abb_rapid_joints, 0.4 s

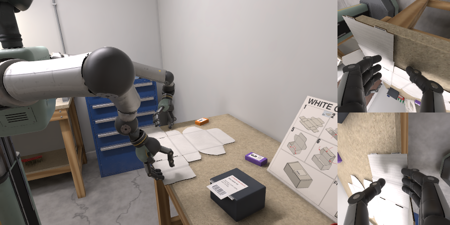R joints 102 45 -126 130 -55 -40 -14, 493 -207 890, 50 0 -87, -87 0 -50, 37, tips 0 -28 145, 23 26 146, 0 26 146, -23 26 147. L joints 88 15 -138 33 -62 79 -58, 613 207 893, -35 -55 -75, 91 -1 -41, 55, tips 0 37 145, 23 -36 146, 0 -36 146, -23 -35 147. Torso joints 752. Base. Camera 315 -934 1367, 26 91 -33, 95 -30 -7
T_ROB_R: MoveAbsJ [101.5,45.1,-126.3,129.6,-55.4,-40.4,-13.9], vmax, fine, tool0;
T_ROB_R: g_MoveTo 36.9;
T_ROB_R: Set_thumb [0.0,-28.3,144.7];
T_ROB_R: Set_index [23.0,25.6,146.5];
T_ROB_R: Set_middle [0.0,26.3,146.2];
T_ROB_R: Set_ring [-23.0,25.7,146.5];
T_ROB_L: MoveAbsJ [88.5,15.1,-138.4,33.1,-62.1,78.8,-57.6], vmax, fine, tool0;
T_ROB_L: g_MoveTo 55.4;
T_ROB_L: Set_thumb [0.0,37.0,144.9];
T_ROB_L: Set_index [23.0,-35.6,146.3];
T_ROB_L: Set_middle [0.0,-36.1,146.5];
T_ROB_L: Set_ring [-23.0,-35.3,146.6];
Set_torso [752.3];
Set_base [0.0,0.0,0.0];

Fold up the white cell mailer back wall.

T_ROB_R: MoveAbsJ [98.7,46.0,-124.8,128.5,-54.8,-41.6,-16.2], vmax, fine, tool0;
T_ROB_R: g_MoveTo 37.5;
T_ROB_R: Set_thumb [0.0,-28.0,145.5];
T_ROB_R: Set_index [23.0,27.0,146.3];
T_ROB_R: Set_middle [0.0,26.7,146.1];
T_ROB_R: Set_ring [-23.0,27.3,146.2];
T_ROB_L: MoveAbsJ [87.4,15.4,-136.0,32.7,-62.5,78.1,-57.4], vmax, fine, tool0;
T_ROB_L: g_MoveTo 55.8;
T_ROB_L: Set_thumb [0.0,37.6,145.1];
T_ROB_L: Set_index [23.0,-35.9,146.3];
T_ROB_L: Set_middle [0.0,-36.2,146.9];
T_ROB_L: Set_ring [-23.0,-35.6,146.5];
Set_base [0.0,-0.1,0.0];
